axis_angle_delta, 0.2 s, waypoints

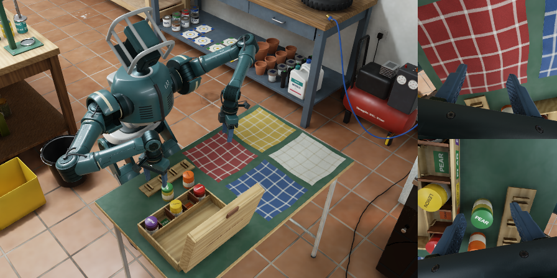R 382 -214 130, -1 0 -100, -94 -33 1, 66. L 373 183 131, 1 -10 -99, 89 -45 6, 60. Base. Camera 1367 -840 1333, -56 51 -65, 68 73 0

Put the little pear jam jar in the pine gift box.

right position: 0.1 3.1 -0.4; rotation: 0.00 0.00 -1.00 13.0
left position: -1.6 4.8 -0.5; rotation: -0.23 0.16 0.96 16.4
base: 0.0 0.0 0.0
